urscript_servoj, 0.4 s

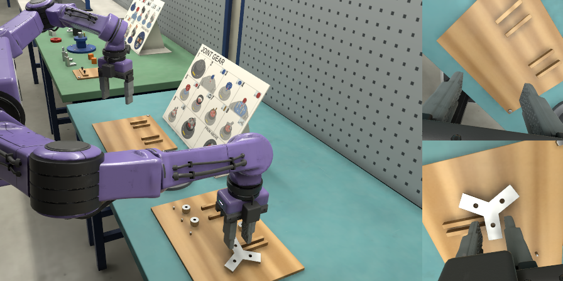R joints 130 71 40 93 74 93 -102, 494 -453 906, 0 0 -100, -100 1 0, 32. L joints 113 56 79 124 -39 -109 -37, 403 173 992, 0 0 -100, 66 -76 0, 76. Torso joints 710. Base. Camera 134 -986 1490, 41 77 -48, 90 -44 6
servoj([2.2727, 1.2398, 0.6901, 1.6312, 1.2905, 1.6248, -1.7756]) # right
rq_move(168) # right
servoj([1.9712, 0.9731, 1.3836, 2.1590, -0.6876, -1.9106, -0.6464]) # left
rq_move(48) # left
set_torso([0.710])
set_base([0.000, 0.000, 0.0000])

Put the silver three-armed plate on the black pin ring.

servoj([2.2666, 1.2418, 0.6886, 1.6318, 1.2887, 1.6137, -1.7700]) # right
set_base([0.000, 0.000, 0.0001])
